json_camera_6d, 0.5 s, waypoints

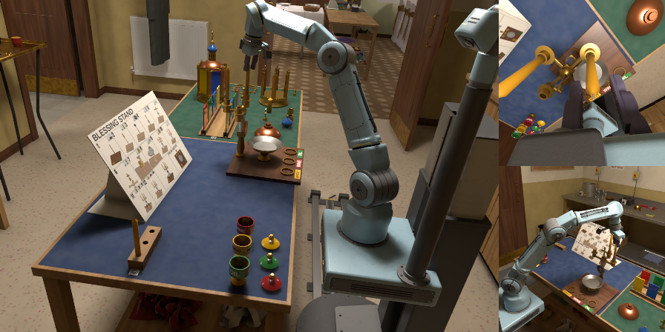R -8 -363 1441, -20 80 57, 64 -33 69, 30. Base. Camera 731, 6 -88 -48
{"arm": {"position": [-0.008, -0.363, 1.441], "rotation": [-0.743, -0.500, 0.445, 0.639, -0.332, 0.694], "gripper": 0.030}, "base": [0.000, 0.000, 0.000]}

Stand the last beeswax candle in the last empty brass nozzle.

{"arm": {"position": [-0.014, -0.395, 1.363], "rotation": [-0.749, -0.497, 0.438, 0.633, -0.340, 0.696], "gripper": 0.030}, "base": [0.000, 0.001, 0.000]}
